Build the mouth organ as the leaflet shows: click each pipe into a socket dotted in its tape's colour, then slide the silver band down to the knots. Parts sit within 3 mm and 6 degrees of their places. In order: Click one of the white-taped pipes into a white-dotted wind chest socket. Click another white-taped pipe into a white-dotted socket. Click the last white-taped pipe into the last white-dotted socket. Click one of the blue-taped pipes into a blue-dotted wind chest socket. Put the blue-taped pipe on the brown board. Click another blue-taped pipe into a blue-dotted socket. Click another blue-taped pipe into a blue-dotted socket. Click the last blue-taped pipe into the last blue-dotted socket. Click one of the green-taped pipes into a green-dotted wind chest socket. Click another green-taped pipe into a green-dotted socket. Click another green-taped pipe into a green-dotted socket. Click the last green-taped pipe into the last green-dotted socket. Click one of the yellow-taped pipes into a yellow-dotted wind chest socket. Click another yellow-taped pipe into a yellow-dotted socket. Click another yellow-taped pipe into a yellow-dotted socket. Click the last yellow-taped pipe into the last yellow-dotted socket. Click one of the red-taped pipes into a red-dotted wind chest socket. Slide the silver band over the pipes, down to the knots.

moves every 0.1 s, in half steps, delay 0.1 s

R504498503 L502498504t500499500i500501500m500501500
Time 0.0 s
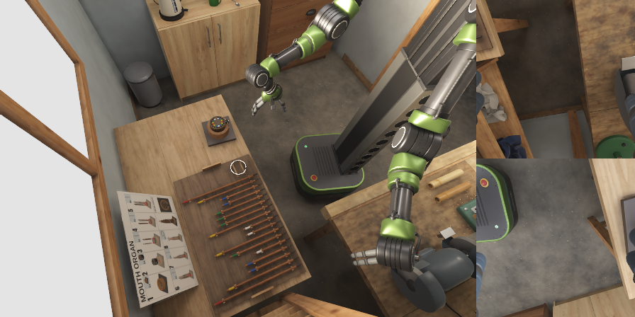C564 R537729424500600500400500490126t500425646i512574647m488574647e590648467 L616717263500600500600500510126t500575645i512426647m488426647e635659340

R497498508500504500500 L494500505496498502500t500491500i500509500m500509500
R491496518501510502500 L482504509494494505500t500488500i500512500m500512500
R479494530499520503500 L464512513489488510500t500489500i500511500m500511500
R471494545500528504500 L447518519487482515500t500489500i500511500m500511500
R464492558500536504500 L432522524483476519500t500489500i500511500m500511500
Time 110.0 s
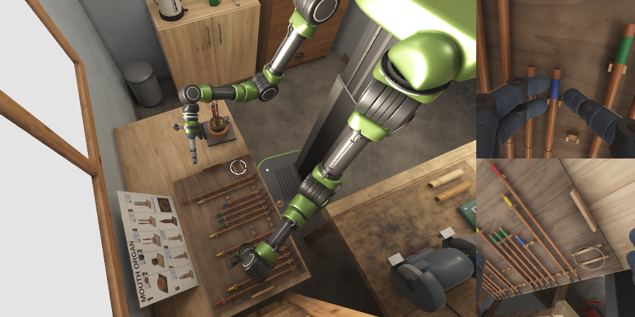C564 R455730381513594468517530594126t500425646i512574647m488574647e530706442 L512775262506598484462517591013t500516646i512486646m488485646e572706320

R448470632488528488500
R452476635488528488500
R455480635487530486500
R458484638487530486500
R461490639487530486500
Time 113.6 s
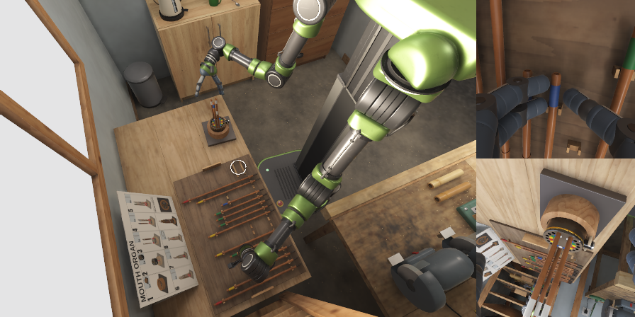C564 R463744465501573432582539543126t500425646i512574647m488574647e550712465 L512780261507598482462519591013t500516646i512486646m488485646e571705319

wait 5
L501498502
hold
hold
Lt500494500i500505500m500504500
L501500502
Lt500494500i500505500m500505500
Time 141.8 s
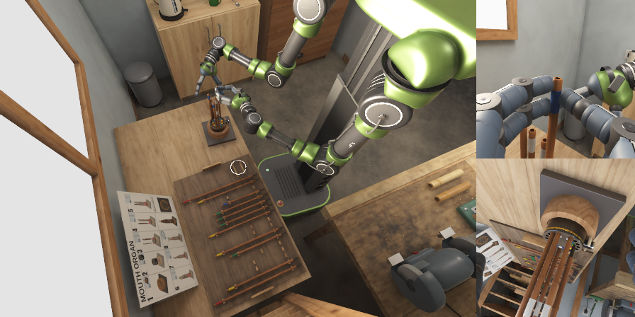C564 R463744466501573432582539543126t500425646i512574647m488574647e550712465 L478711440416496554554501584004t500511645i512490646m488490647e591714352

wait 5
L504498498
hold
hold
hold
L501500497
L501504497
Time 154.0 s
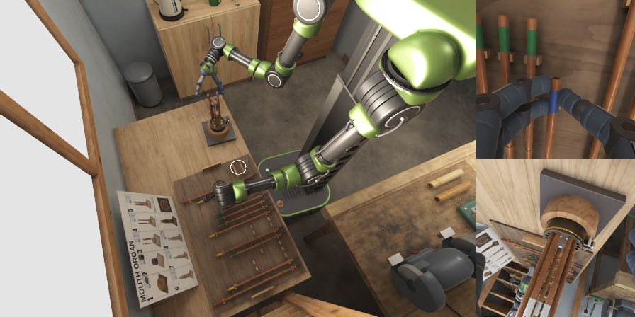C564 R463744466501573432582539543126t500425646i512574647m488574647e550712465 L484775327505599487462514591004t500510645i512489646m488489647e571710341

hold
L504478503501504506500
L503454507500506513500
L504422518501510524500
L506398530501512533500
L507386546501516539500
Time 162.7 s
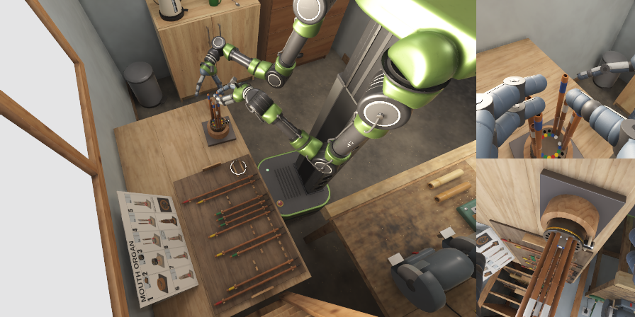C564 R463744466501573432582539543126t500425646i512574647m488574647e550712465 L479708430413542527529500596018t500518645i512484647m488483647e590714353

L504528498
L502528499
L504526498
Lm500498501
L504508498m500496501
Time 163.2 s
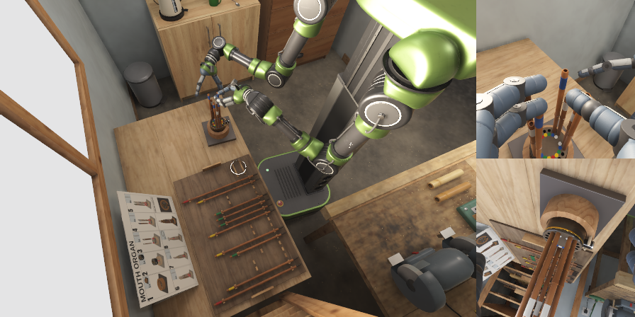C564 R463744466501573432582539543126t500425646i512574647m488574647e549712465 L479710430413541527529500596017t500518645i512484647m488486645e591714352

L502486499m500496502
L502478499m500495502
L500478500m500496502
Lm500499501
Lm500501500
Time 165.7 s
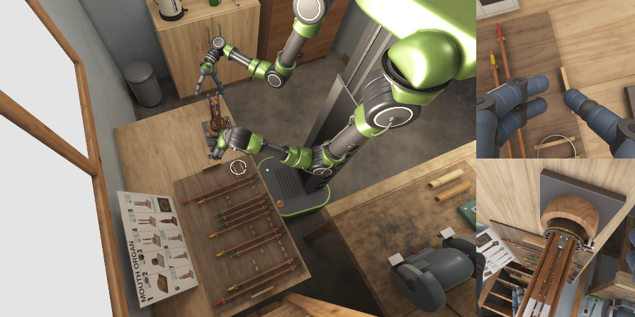C564 R463744466501573432582539543126t500425646i512574647m488574647e550712465 L472739367454588486490510599013t500516646i512486646m488486646e582713350

L512566378499474465500
L515566379500474464500
L517568379503474465500
L518570378503472465500
L521572379503474465500
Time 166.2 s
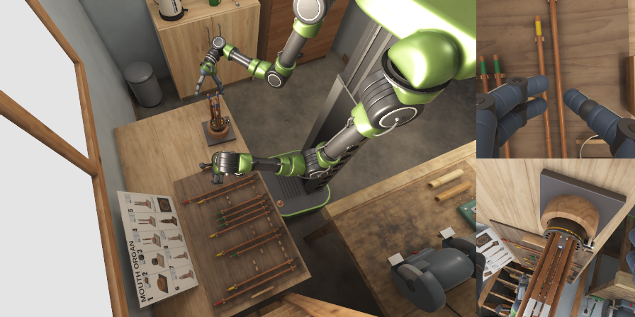C564 R463744466501573432582539543126t500425646i512574647m488574647e550712465 L475754342481596481475514596013t500516646i512486646m488486646e575711346

L518576382506474466500
L514578387507476470500
L506576402506480475500
L497568421505486482500
L491556444501492488500
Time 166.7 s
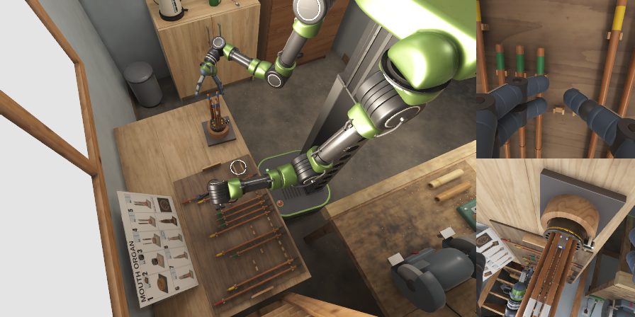C564 R463744465501573432582539543126t500425646i512574647m488574647e550712465 L477769321504599484464516592013t500516646i512486646m488486646e564708339

L488542466
L491524482
hold
hold
L502500499
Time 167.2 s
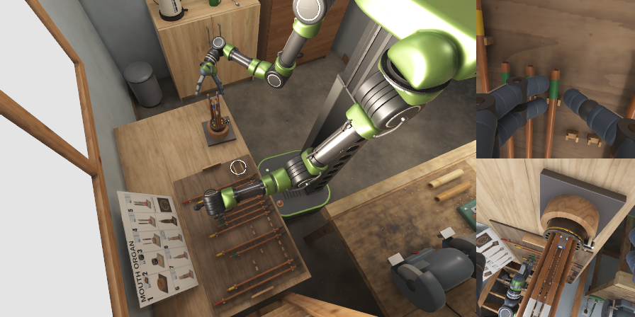C564 R463744466501573432582539543126t500425646i512574647m488574647e550712465 L475775317506598484463517591013t500516646i512486646m488486646e560706336

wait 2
L504506498
L505516497497498499500
L505524497
L505528496
L505526496
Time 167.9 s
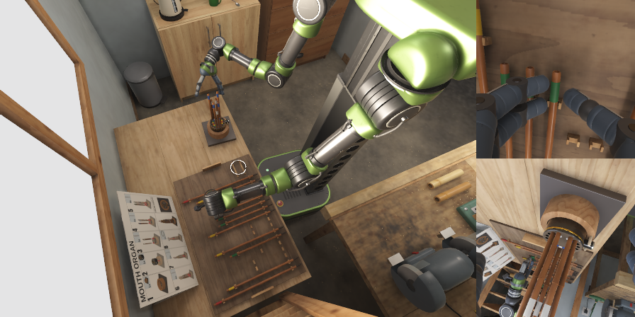C564 R463744466501573432582539543126t500425646i512574647m488574647e550712465 L476778316507598483462518591013t500516646i512486646m488486646e560706336

L505520496
L503512496500500500500
hold
L502502499
hold
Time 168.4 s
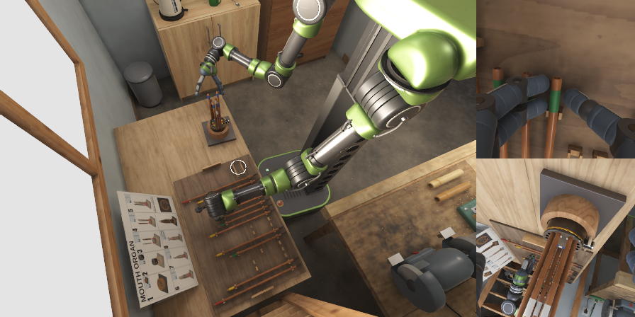C564 R463744465501573432582539543126t500425646i512574647m488574647e550712465 L476781315507598483462519591013t500516646i512486646m488486646e559705336

hold
L502500499t500495500i500504500m500504500
hold
Lt500495500i500504500m500504500
Lt500499500i500504500m500505500
L502492499t500496498i500502499m500502499
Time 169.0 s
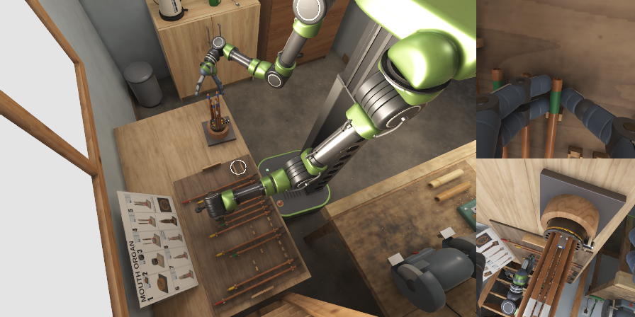C564 R463744466501573432582539543126t500425646i512574647m488574647e550712465 L476781315507598483462519591007t500512646i512488647m488488647e559705336

L502484499t500491495i500506497m500506497
L502470499t500485492i500510495m500510495
L503460501t500486493
L503466501
Lt500488495i500510496m500511496
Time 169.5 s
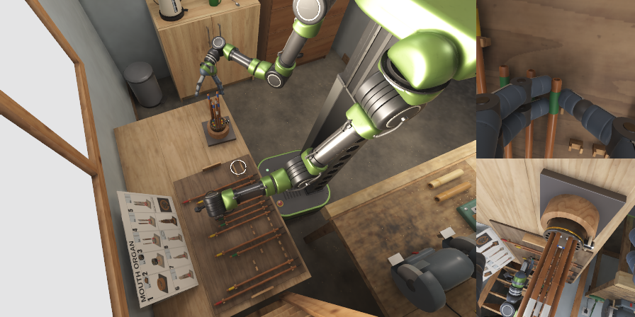C564 R463744465501573432582539543126t500425646i512574647m488574647e550712465 L476777315507598483462519591004t500510644i512489646m488489646e560706336

hold
hold
hold
L501478502500502504500
L501456506501506511500
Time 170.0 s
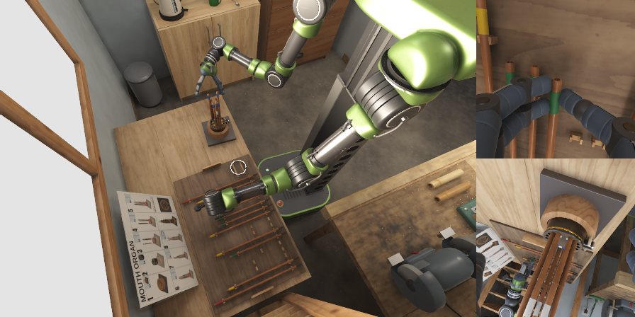C564 R463744465501573432582539543126t500425646i512574647m488574647e550712465 L476775315507598483462519591004t500510644i512489646m488489646e560706336

L495424518503512521500
L489400532505516529500
L482388546505518533500
L477384558504518536500
L474388566504518536500
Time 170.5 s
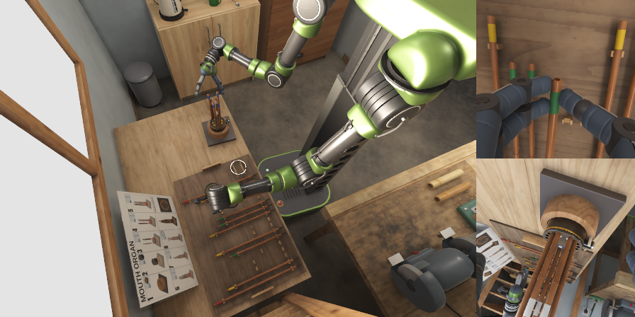C564 R463744465501573432582539543126t500425646i512574647m488574647e550712465 L473759321489598485468511594004t500510644i512489646m488489646e568709339

L471390572507518537500
L471396577507520537500
L468398580507520537500
L470404584505520538500
L469406586505518538500
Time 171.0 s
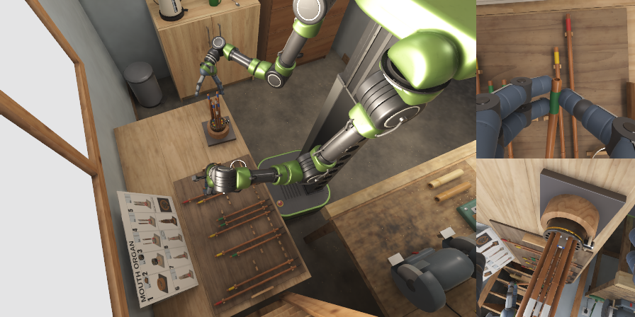C564 R463744466501573432582539543126t500425646i512574647m488574647e550712465 L467739335466594491478501598004t500510644i512489646m488489646e571710342

L470410590505520538500
L471412592507520537500
L475418595508520539500
L476422596506520539500
L479426599507520541500
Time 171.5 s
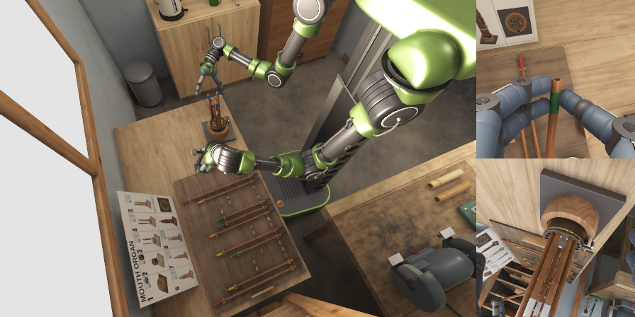C564 R463744466501573432582539543126t500425646i512574647m488574647e550712465 L459719355440580502493493600004t500510644i512489646m488489646e573711346

L482430600507522541500
L486436600507522541500
L490440603507522541500
L494448603507522541500
L498456606507522541500t500488495i500511496m500511495
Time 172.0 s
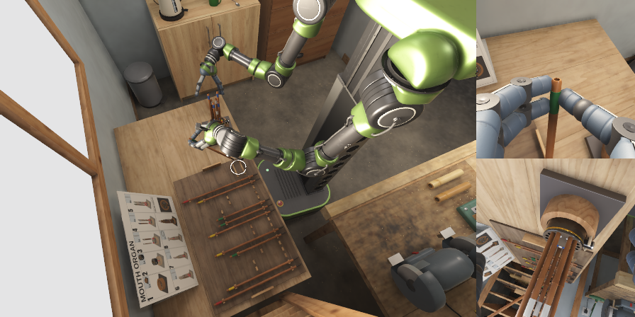C564 R463744466501573432582539543126t500425646i512574647m488574647e550712465 L455705376421560515511489599004t500510644i512489646m488490646e576712349

L505464606508522543500
L510470607506522544500
L517476608506522544500
L523482607507522541500
L530490608507522541500
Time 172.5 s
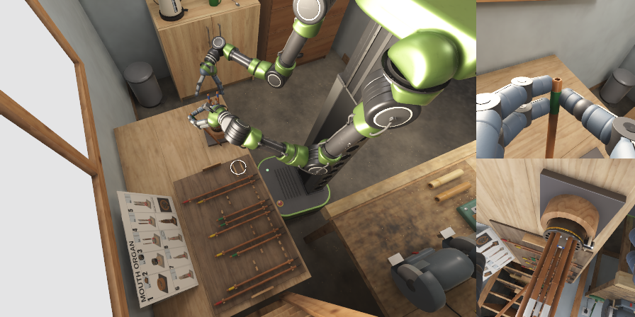C564 R463744466501573432582539543126t500425646i512574647m488574647e550712465 L456699396411537528527491596004t500511645i512490646m488490646e580712351

L534496606507522541500
L536504596505520538500
L536504583504516531500
L531506565505514524500
L525506548504510518500
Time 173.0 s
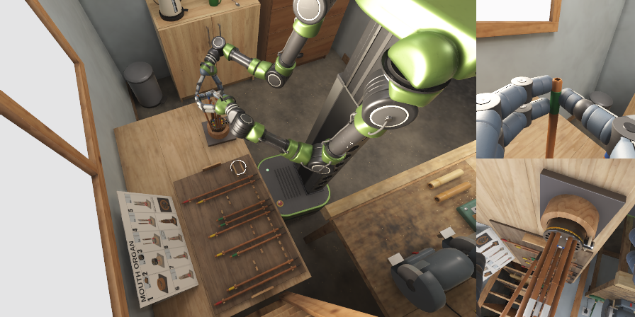C564 R463744466501573432582539543126t500425646i512574647m488574647e550712465 L462697419410510543542497590004t500511645i512490646m488490646e585713353

L516502528
L509500514
L504498505499502503500
hold
hold
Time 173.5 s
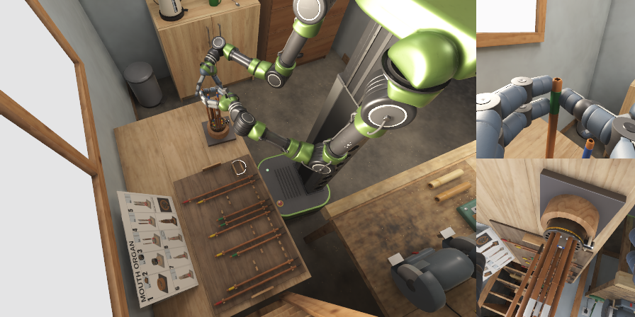C564 R463744466501573432582539543126t500425646i512574647m488574647e550712465 L464698424411503546546499589004t500511645i512490646m488490646e585713353

hold
hold
L504498498
hold
L505498497
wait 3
L513500498
L522500500
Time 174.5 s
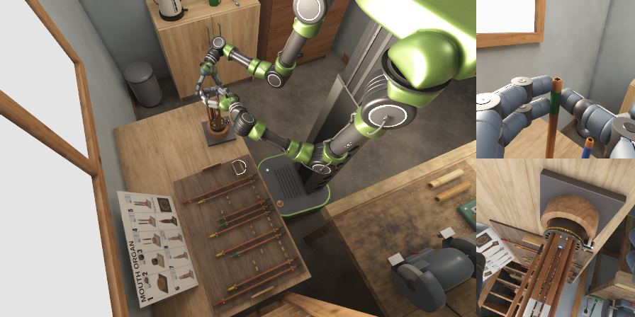C564 R463744466501573432582539543126t500425646i512574647m488574647e550712465 L465698424411503546546499589004t500511645i512490646m488490646e586713353

L528502502
L525502501
L516504501
L509504500
L504504500
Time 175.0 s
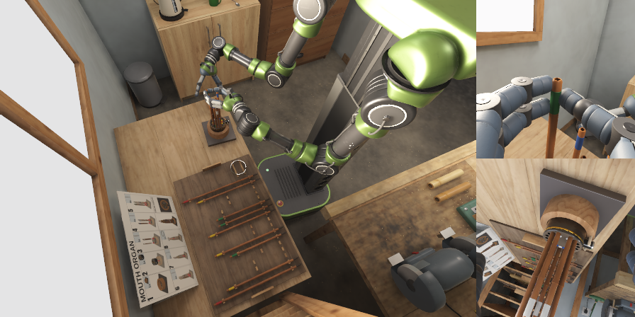C564 R463744466501573432582539543126t500425646i512574647m488574647e550712465 L469699424411503546546499589004t500511645i512490646m488490646e589714352

hold
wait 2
L504500498
L504502498
L504506498
L504508498
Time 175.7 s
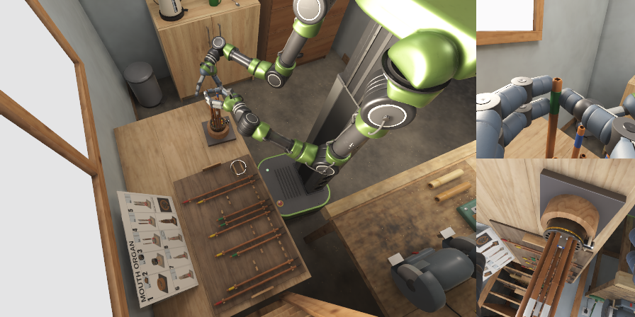C564 R463744466501573432582539543126t500425646i512574647m488574647e550712465 L469700424411503546546499589004t500511645i512490646m488490646e589714351

hold
hold
hold
hold
L504510498501500502500
L505520497
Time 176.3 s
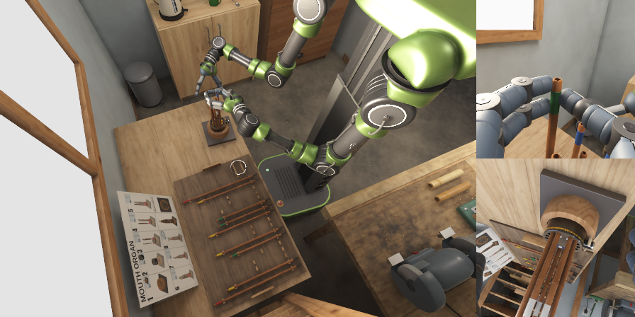C564 R463744466501573432582539543126t500425646i512574647m488574647e550712465 L469701424411503546546499589004t500511645i512490646m488490646e590714351

L510528497502500504500
L513528496500500504500
L512524497t500489496i500511495m500511495
L510516497
L506506499501500502500
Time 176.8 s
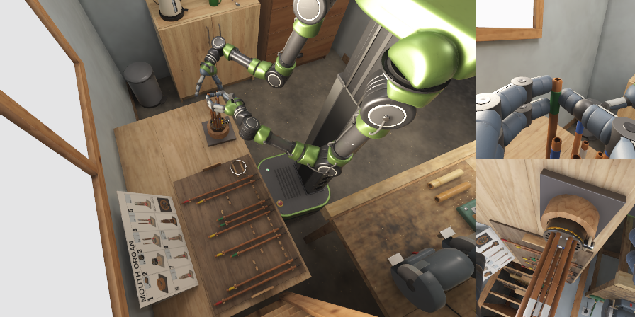C564 R463744466501573432582539543126t500425646i512574647m488574647e550712465 L470706424411501546546500589004t500511645i512490646m488490646e592714350

L504502498
hold
hold
hold
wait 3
Lt500493498i500505498m500505498
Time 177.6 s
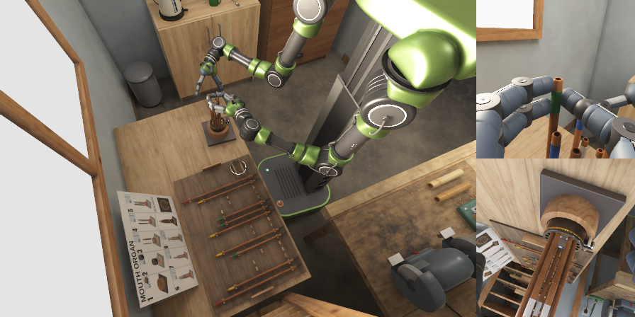C564 R463744466501573432582539543126t500425646i512574647m488574647e550712465 L471706424411501546546500589004t500511645i512490646m488491646e592714350

L502498499t500499500i500501500m500501500
Lt500501500i500498500m500498500
L502492499499500498500t500503500i500497500m500497500
L503476501493500486500t500504500i500496500m500496500
L501456502487500473500
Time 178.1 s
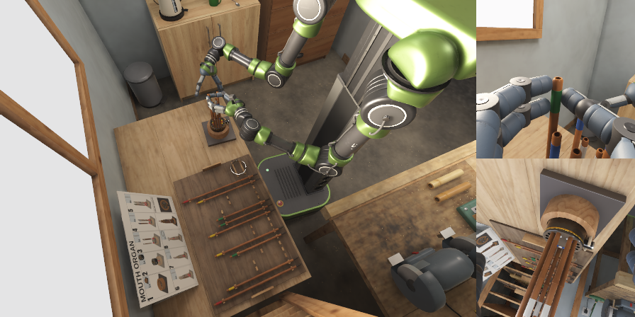C564 R463744466501573432582539543126t500425646i512574647m488574647e550712465 L471706424411502546546500589009t500514646i512488646m488488646e592714351

L498440501480500463500t500503499i500497500m500497500
L496438502477500458500i500498500m500498500
L499444507475500454500t500501500i500498501m500498501
L503456514478498455500t500501500
L509474518484498468500
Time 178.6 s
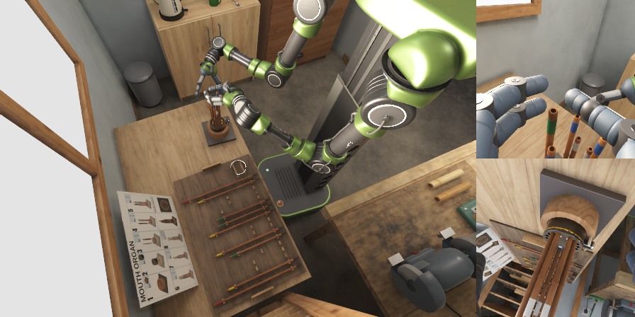C564 R463744466501573432582539543126t500425646i512574647m488574647e550712465 L470696426416531545547500588017t500518645i512484646m488484646e581712355

L514488520i500499500m500499500
L514502515
L509508509
L505520502499500498500
L502528499
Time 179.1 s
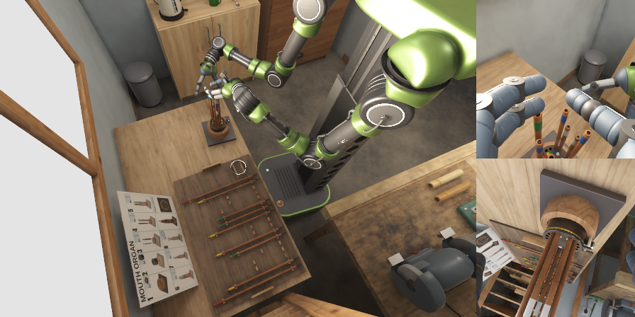C564 R463744466501573432582539543126t500425646i512574647m488574647e550712465 L472695429419542542546500589018t500518645i512483647m488483647e578712357

L502530499
L504528498500500500500
L504526498
L502520499
L502500499m500497502
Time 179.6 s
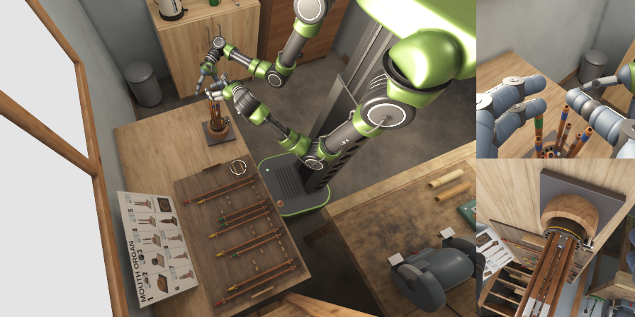C564 R463744466501573432582539543126t500425646i512574647m488574647e549712465 L472698429419541542546501589017t500518645i512483647m488485645e579712357

L502482499
L502478499m500496502
L502480499
Lm500499500
Lm500501500
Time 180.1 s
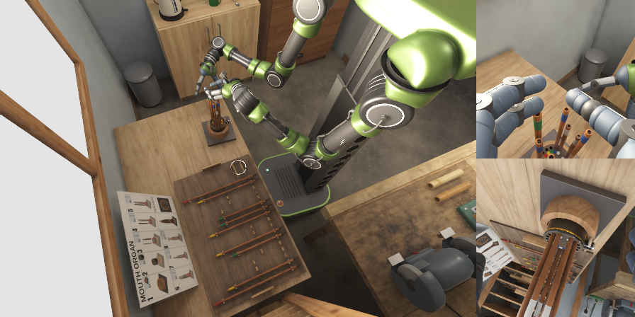C564 R462745466501573432582539543126t500425646i512574647m488574647e550712465 L471695429420543542546500589019t500518645i512483647m488482647e578712357

hold
hold
L507494488499498498500t500499500i500502500m500502499
L512494474498498496500t500494498i500505498m500506498
L510504453496492491500t500498499i500502499m500503499
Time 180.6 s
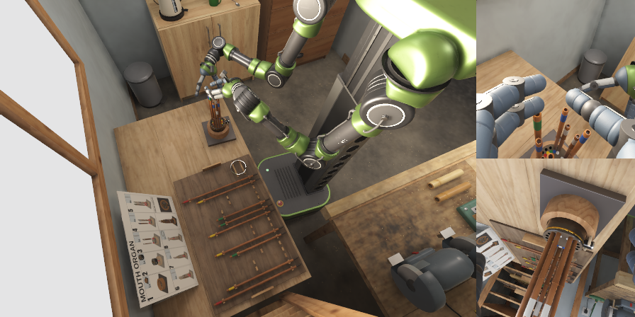C564 R463744466501573432582539543126t500425646i512574647m488574647e550712465 L472695428420543541546500589017t500518645i512484647m488483647e578712357

L503522434493488486500t500494498i500505498m500506498
L490540411490482480500t500500501i500500501m500500501
L481556398488480475500t500495499i500504499m500504499
L477566389486476471500t500503501i500497501m500498501
L477572384487474469500t500503501i500498501m500498501
